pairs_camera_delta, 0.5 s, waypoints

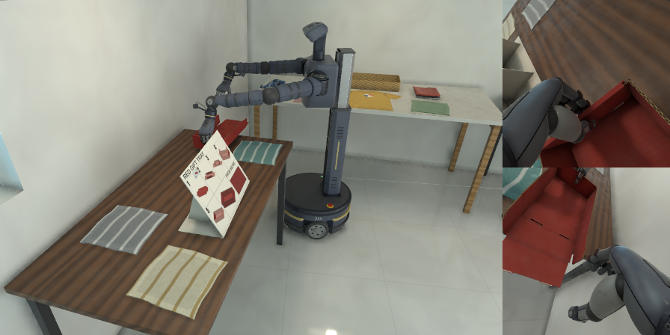R -166 -430 2298, 2 87 50, -50 44 -74, 72, tips 15 3 125, 21 90 126, 4 91 125, -12 91 121, -28 92 108. L -245 -138 1935, 10 75 65, 40 -63 67, 4, tips 15 -36 124, 21 -56 125, 4 -55 125, -12 -53 121, -28 -53 109. Base. Camera 1703, -1 -87 -50

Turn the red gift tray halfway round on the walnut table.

R: position x=+0 y=+0 z=+0 grip=+1 thumb thumb_x=+0 thumb_y=+0 thumb_z=+0 index index_x=+0 index_y=+0 index_z=+0 middle middle_x=+0 middle_y=+0 middle_z=+0 ring ring_x=+0 ring_y=+0 ring_z=+0 little little_x=+0 little_y=+0 little_z=+0 | L: position x=-2 y=+14 z=-1 rotation rx=-0.1 ry=-2.8 rz=-1.7 grip=-4 thumb thumb_x=+0 thumb_y=-30 thumb_z=-15 index index_x=-1 index_y=+16 index_z=-7 middle middle_x=+1 middle_y=+6 middle_z=-3 ring ring_x=+1 ring_y=+4 ring_z=-2 little little_x=+0 little_y=+0 little_z=+0 | base forward=+0 left=+0 turn_left=+0.0
